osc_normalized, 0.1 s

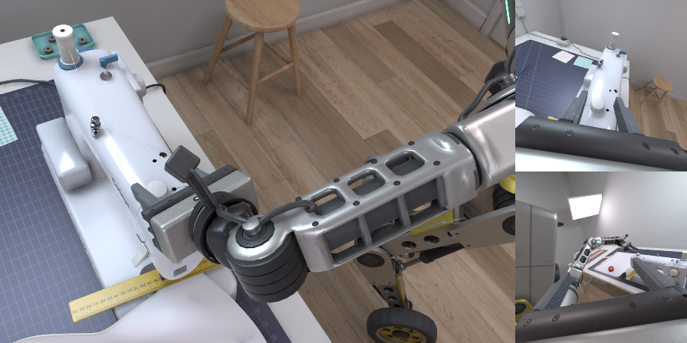R 271 -70 546, 3 100 -7, 100 -3 1, 110. L 556 507 303, 69 -54 -47, -61 -79 0, 48. Camera 411 824 787, 6 -60 -79, -97 -23 10

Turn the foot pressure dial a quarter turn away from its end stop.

[0.000, 0.000, 0.000, 0.000, 0.000, 0.000, -1.00, -0.071, 0.040, 0.070, 0.003, 0.001, 0.065, 0.13]
